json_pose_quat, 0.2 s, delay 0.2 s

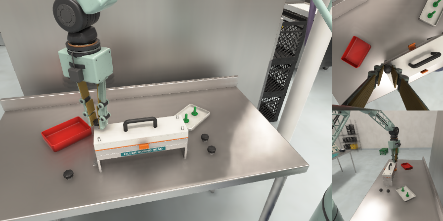R 740 -448 1015, 0 0 -100, -81 58 0, 30. Base. Camera 674 234 1505, -19 -80 -57, -97 23 1
{"arm": {"position": [0.740, -0.448, 1.015], "rotation": [0.000, 0.456, -0.890, 0.000], "gripper": 0.030}, "base": [0.000, 0.000, 0.000]}

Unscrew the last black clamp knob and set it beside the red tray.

{"arm": {"position": [0.741, -0.448, 1.016], "rotation": [0.000, 0.713, -0.701, 0.000], "gripper": 0.000}}
